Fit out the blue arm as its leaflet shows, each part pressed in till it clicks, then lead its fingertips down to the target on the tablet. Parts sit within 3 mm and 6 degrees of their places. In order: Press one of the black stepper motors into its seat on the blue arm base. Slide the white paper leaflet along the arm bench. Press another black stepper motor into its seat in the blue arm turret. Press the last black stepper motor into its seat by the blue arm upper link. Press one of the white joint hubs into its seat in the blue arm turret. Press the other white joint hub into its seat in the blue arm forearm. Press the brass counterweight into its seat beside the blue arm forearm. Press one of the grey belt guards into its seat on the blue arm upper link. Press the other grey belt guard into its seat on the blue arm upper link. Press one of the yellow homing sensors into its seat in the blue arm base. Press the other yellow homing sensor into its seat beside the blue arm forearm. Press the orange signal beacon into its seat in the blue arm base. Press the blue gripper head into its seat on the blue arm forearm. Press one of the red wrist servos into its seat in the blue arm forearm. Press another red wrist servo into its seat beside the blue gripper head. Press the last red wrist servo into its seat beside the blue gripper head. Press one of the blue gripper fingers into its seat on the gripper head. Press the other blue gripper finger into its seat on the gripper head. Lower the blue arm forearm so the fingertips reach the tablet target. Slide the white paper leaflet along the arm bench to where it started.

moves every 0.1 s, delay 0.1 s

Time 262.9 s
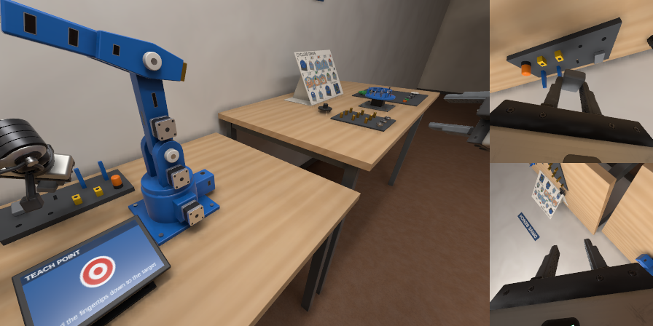C530 R598532360479522595462588471048e622550243 L384573357453570553412463471033e375536265 E515530

L542475478485524522500
L542476480484524522500
L542477482484524522500
L541478484483523522500
L540479486483522522500e514488530
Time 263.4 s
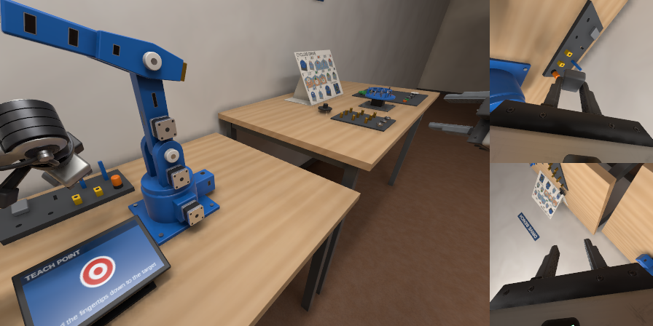C530 R598532360479522595463588471048e622550243 L404561347450566556429432516033e376534270 E515530

L538480489484521521500e516484531
L535482491485519519500e518482530
L531485493486516517500e519475526
L529486495487515516500e520464520
L531483496486517518500e525457518
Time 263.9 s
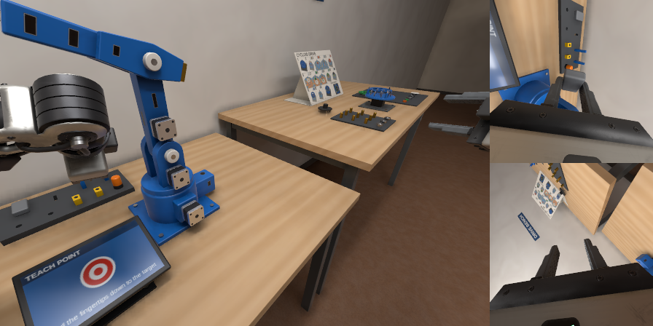C530 R598532360479522595463588471048e622550243 L424550341447562557473424559033e385526285 E515530

L535481496484519521500e532453518
L538481497483520522500e539449515
L539481500483520522500e543448509
L538481504482519522500e546450504
L537481508482519522500e547457501
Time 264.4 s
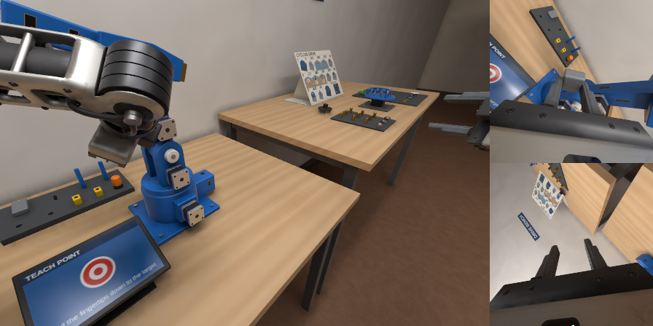C530 R598532360479522595463588471048e622550243 L444540340443558558525445580033e403500293 E515530

L536482513481519522500e545466500
L533483518481519521500e540479502
L525485523483516518500
L516489526487513514500
L504492530490510509500
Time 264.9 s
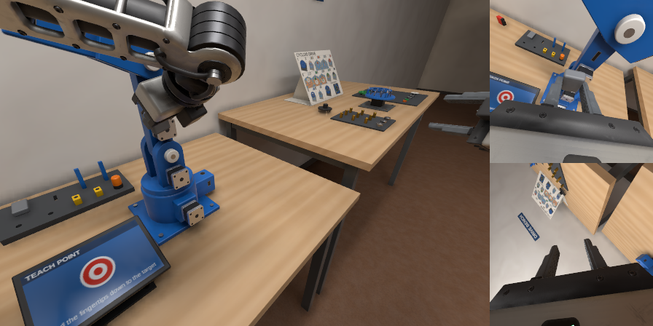C530 R598532360479522595462588471048e622550243 L460531349440556558563488577033e425485295 E515530

L494494532493507505500
L487497528496503502500
L486499521
L491500511e493507503
hold
